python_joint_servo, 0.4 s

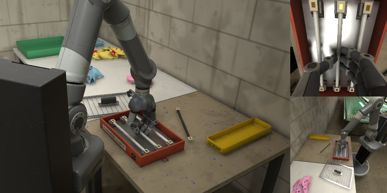R joints 10 19 -9 130 -4 37 4, 443 -122 46, 0 0 -100, 80 -60 0, 5, tips 0 -15 176, 30 13 178, 0 13 178, -30 13 178. Torso joints 714. Base. Camera -610 -473 751, 86 27 -44, 33 -94 5
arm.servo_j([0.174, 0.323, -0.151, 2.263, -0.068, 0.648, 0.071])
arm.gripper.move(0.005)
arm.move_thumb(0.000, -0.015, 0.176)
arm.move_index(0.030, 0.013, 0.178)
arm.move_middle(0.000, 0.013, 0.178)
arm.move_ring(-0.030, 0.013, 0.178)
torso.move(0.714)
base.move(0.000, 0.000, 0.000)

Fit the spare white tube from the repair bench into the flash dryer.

arm.servo_j([0.175, 0.323, -0.152, 2.264, -0.067, 0.646, 0.071])
arm.gripper.move(0.016)
arm.move_thumb(0.000, -0.022, 0.176)
arm.move_index(0.030, 0.020, 0.178)
arm.move_middle(0.000, 0.020, 0.178)
arm.move_ring(-0.030, 0.020, 0.177)
